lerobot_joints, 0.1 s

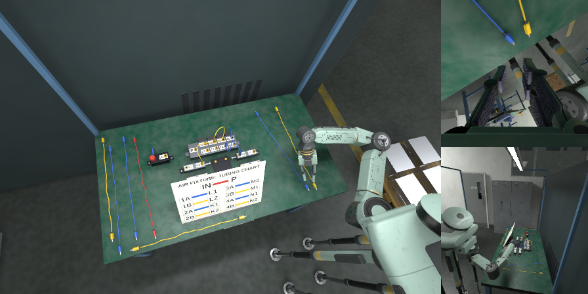R joints 39 100 -80 116 142 -108 -67, 474 115 111, -63 -13 -76, -32 -86 41, 27. Torso joints 596. Base. Camera 277 730 1189, 39 -18 -90, -27 -96 8
{"j1.pos": 39.4, "j2.pos": 100.1, "j3.pos": -80.2, "j4.pos": 115.9, "j5.pos": 142.0, "j6.pos": -108.2, "j7.pos": -66.6, "grip.pos": 22, "t1.pos": 596.3, "forward.pos": 0.0, "left.pos": 0.0, "turn_left.pos": 0.0}

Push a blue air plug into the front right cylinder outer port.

{"j1.pos": 39.0, "j2.pos": 100.0, "j3.pos": -81.1, "j4.pos": 116.1, "j5.pos": 142.0, "j6.pos": -108.6, "j7.pos": -68.8, "grip.pos": 22, "t1.pos": 596.9, "forward.pos": 0.0, "left.pos": 0.0, "turn_left.pos": 0.0}
